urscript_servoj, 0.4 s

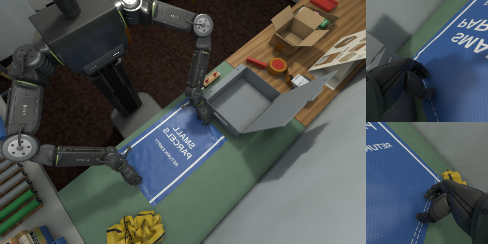R joints 74 47 -115 95 26 -42 88, 543 -226 17, 0 1 -100, 100 0 0, 42, tips 13 12 105, 18 66 106, 3 67 105, -11 68 102, -23 68 92. L joints 75 47 -116 95 26 -41 88, 545 229 18, 0 0 -100, -100 1 0, 32, tips 13 -20 103, 18 -63 105, 3 -66 105, -10 -68 102, -23 -70 92. Torso joints 781. Base. Camera 749 -81 951, -27 23 -94, 65 76 -1
servoj([1.2990, 0.8232, -2.0117, 1.6578, 0.4494, -0.7355, 1.5380]) # right
rq_move(122) # right
set_thumb([0.013, 0.012, 0.105]) # right
set_index([0.018, 0.066, 0.106]) # right
set_middle([0.003, 0.067, 0.105]) # right
set_ring([-0.011, 0.068, 0.102]) # right
set_little([-0.023, 0.068, 0.092]) # right
servoj([1.3141, 0.8224, -2.0296, 1.6506, 0.4565, -0.7233, 1.5373]) # left
rq_move(153) # left
set_thumb([0.013, -0.020, 0.103]) # left
set_index([0.018, -0.063, 0.105]) # left
set_middle([0.003, -0.066, 0.105]) # left
set_ring([-0.010, -0.068, 0.102]) # left
set_little([-0.023, -0.070, 0.092]) # left
set_torso([0.781])
set_base([0.000, 0.000, 0.0000])

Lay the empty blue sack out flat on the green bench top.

servoj([1.2722, 0.8066, -2.0053, 1.6210, 0.4293, -0.7211, 1.5513]) # right
rq_move(111) # right
set_thumb([0.013, 0.009, 0.104]) # right
set_index([0.018, 0.068, 0.106]) # right
set_middle([0.003, 0.068, 0.105]) # right
set_little([-0.023, 0.069, 0.091]) # right
servoj([1.2951, 0.8025, -2.0338, 1.6136, 0.4363, -0.7054, 1.5568]) # left
rq_move(111) # left
set_thumb([0.013, -0.009, 0.105]) # left
set_index([0.018, -0.067, 0.105]) # left
set_middle([0.003, -0.068, 0.105]) # left
set_little([-0.023, -0.069, 0.092]) # left
set_base([0.000, 0.000, -0.0002])
